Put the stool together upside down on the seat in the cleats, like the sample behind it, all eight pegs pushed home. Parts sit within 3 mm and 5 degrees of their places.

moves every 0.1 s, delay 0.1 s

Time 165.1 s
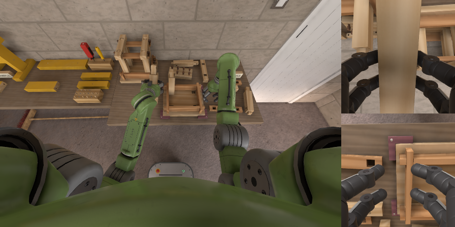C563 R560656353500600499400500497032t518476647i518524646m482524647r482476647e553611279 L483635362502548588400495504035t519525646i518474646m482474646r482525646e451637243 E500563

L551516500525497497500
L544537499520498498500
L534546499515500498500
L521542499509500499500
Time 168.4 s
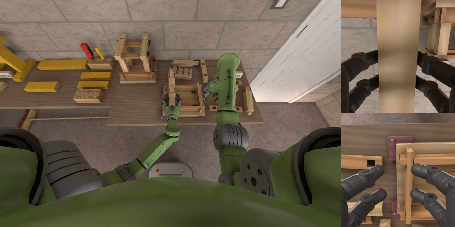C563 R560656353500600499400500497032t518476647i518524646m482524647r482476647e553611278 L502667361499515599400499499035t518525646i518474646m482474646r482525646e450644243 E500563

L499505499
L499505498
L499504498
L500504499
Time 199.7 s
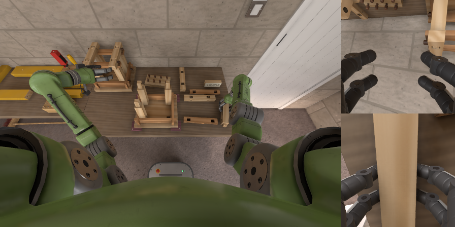C564 R600701358497599486402500520035t518474646i518525646m482525646r482474646e573612299 L415621369538553576408514536055t518536646i518465647m482464646r482536646e432625268 E500563

R499466499
R499466498
R500477499
R500491499
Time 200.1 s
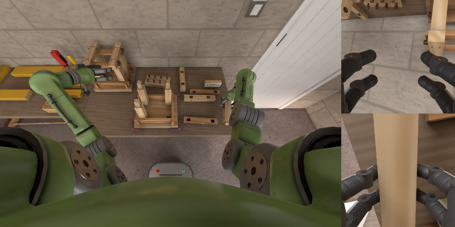C564 R600688359498599487402500520035t518474646i518525646m482525646r482474646e572609297 L415621369538553576408514536055t518536646i518465647m482464646r482536646e433625268 E500563

hold
hold
hold
hold
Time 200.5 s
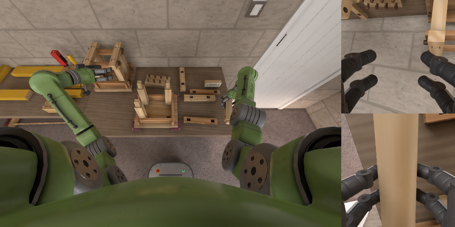C564 R600687358497599487402500520035t518474646i518525646m482525646r482474646e572609297 L415621369538553576408514536055t518536646i518465647m482464646r482536646e432625268 E500563

R499498497
R499497497
hold
hold
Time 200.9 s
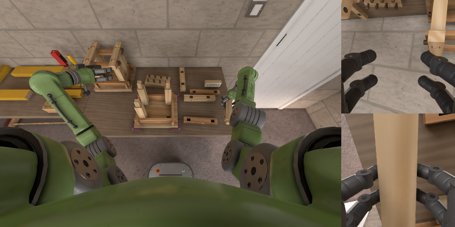C564 R600687358497599487402500520035t518474646i518525646m482525646r482474646e572609297 L415621369538553576408514536055t518536646i518465647m482464646r482536646e432625268 E500563

hold
B496500500
B483500500
B467500500
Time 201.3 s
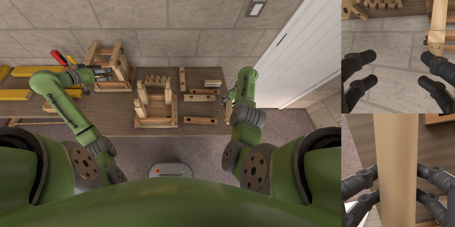C564 R600688357497599486402500520035t518474646i518525646m482525646r482474646e572609294 L415622368538554575408514536055t518536646i518465647m482464646r482536646e432625265 E500563

B456500500
R500494491 B455500500
B464500500
B480500500
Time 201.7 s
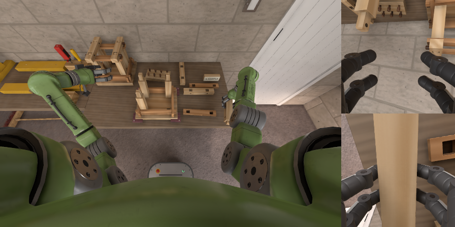C563 R600686359497599488402500520035t518474646i518525646m482525646r482474646e572609299 L415620369538553576408513536055t518536646i518465647m482464646r482536646e433625271 E500563

hold
hold
hold
hold
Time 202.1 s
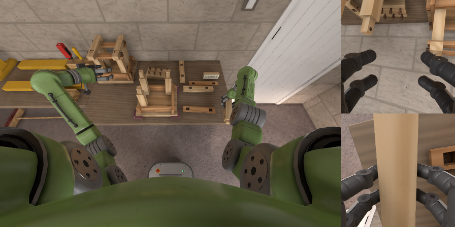C564 R600688358497599486402500520035t518474646i518525646m482525646r482474646e572608295 L415622369538554575408514536055t518536646i518465647m482464646r482536646e432625266 E500563

hold
hold
hold
hold
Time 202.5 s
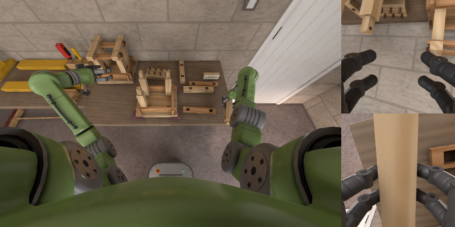C563 R600687359497599487402500520035t518474646i518525646m482525646r482474646e572609298 L415620369538553576408513536055t518536646i518465647m482464646r482536646e433625269 E500563

hold
hold
R491493499502500500500
R482485497505500500500
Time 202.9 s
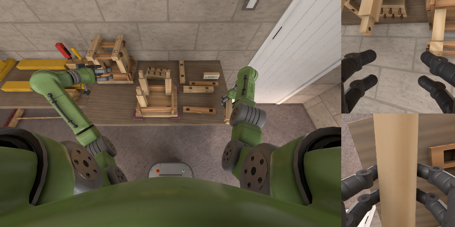C564 R599687358497599487402500520035t518474646i518525646m482525646r482474646e571609294 L415621369538554575408514536055t518536646i518465647m482464646r482536646e432625267 E500563

R471478496508499499500
R464473498509499499500
R455468500511499499500
R450465502513499499500
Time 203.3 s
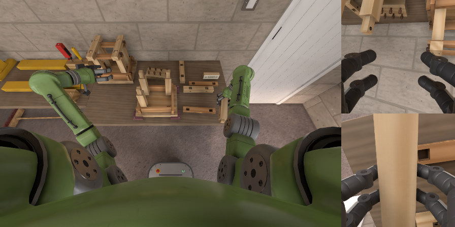C563 R584676359499600501402499519035t518474646i518525646m482525646r482474646e562611285 L415621369538553576408514536055t518536646i518465647m482464646r482536646e432625268 E500563

R447464501513498499500
R446462501513498499500
R446462500514498500500e482503474 Le500499501
R447463500514499500500e484508477 Le500498500
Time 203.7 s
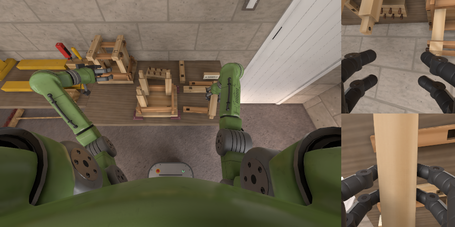C564 R562660360501598521401498516035t518474646i518525646m482525646r482474646e553612270 L415621369538553576408514536055t518536646i518465647m482464646r482536646e433624268 E500563

R447463500514499499500
R447463501514498499500
R446464501514498499500
R446465501515498499500
